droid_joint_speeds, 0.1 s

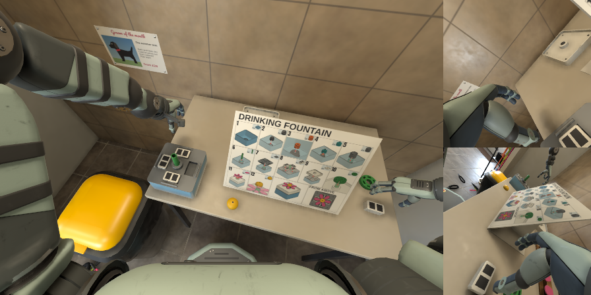R joints 124 54 -51 77 -70 -37 -85, 315 -526 108, 1 1 -100, 52 85 1, 72, tips 13 -3 105, 20 81 105, 5 81 105, -8 34 55. L joints 140 4 9 111 3 8 -11, 547 150 203, 1 0 -100, -98 20 -1, 64, tips 13 -1 105, 20 -78 105, 5 -77 105, -8 -34 56. Torso joints 780. Base. Head 0 57. Camera 124 -3 700, 54 0 -84, 0 -100 0

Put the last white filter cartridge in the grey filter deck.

[-0.70, 0.52, 0.97, -0.88, 0.08, -0.68, -0.14, 0.11, 0.000, 0.000, 0.000, 0.000, 0.000, 0.000, 0.000, 0.000, 0.000, 0.000, 0.000, 0.000, 0.01, 0.00, 0.00, 0.01, 0.00, 0.00, 0.00, 0.21, 0.000, 0.000, 0.000, 0.000, 0.000, 0.000, 0.000, 0.000, 0.000, 0.000, 0.000, 0.000, 0.000, 0.000, 0.000, 0.00, 0.00, 0.00]
